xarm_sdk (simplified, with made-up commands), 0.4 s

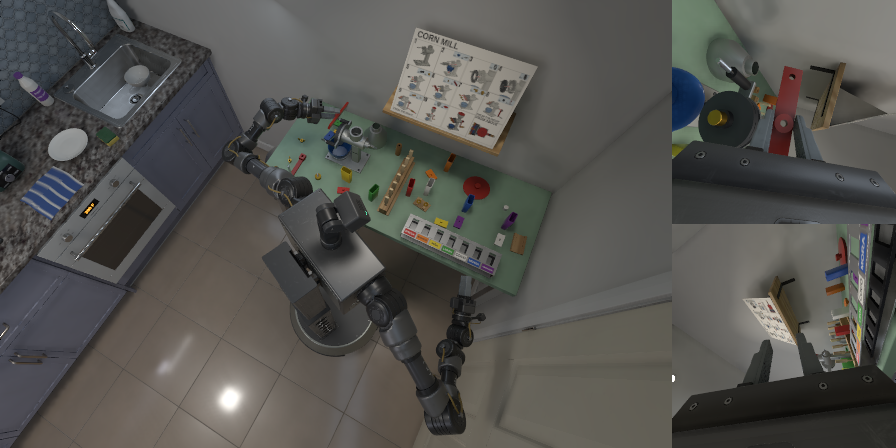R 411 -344 176, 70 67 25, 9 26 -96, 34. L 446 527 264, 82 -49 -30, 23 -19 95, 28. Base. Camera -121 -336 1489, 19 33 -92, 80 -59 -5
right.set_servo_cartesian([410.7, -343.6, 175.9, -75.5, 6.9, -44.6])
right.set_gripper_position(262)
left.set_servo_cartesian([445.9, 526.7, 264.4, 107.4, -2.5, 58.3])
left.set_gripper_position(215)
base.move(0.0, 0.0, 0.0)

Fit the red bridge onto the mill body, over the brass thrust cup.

right.set_servo_cartesian([410.5, -344.3, 175.6, -75.4, 6.9, -44.6])
left.set_servo_cartesian([407.9, 580.7, 198.3, 91.1, 0.0, 60.8])
left.set_gripper_position(0)
